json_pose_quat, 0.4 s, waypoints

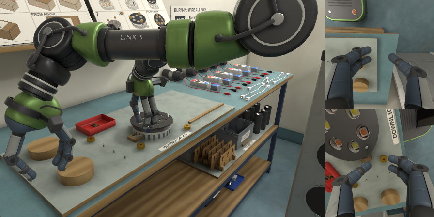R 374 84 96, -2 -1 -100, -97 25 2, 36, tips 0 -27 145, 12 26 146, -12 26 146. L 313 414 134, 0 0 -100, 8 100 0, 36, tips 0 27 146, 12 -26 147, -12 -26 146. Base. Camera -129 582 425, 60 -71 -38, -76 -65 0
{"right": {"position": [0.374, 0.084, 0.096], "rotation": [0.011, 0.614, -0.789, -0.003], "gripper": 0.036, "thumb": [0.000, -0.027, 0.145], "index": [0.012, 0.026, 0.146], "middle": [-0.012, 0.026, 0.146]}, "left": {"position": [0.313, 0.414, 0.134], "rotation": [0.001, -0.039, -0.999, 0.000], "gripper": 0.036, "thumb": [0.000, 0.027, 0.146], "index": [0.012, -0.026, 0.147], "middle": [-0.012, -0.026, 0.146]}, "base": [0.000, 0.000, 0.000]}

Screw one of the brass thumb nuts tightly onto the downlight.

{"right": {"position": [0.365, 0.104, 0.080], "rotation": [0.008, 0.876, -0.482, -0.004]}, "left": {"index": [0.012, -0.025, 0.146]}}
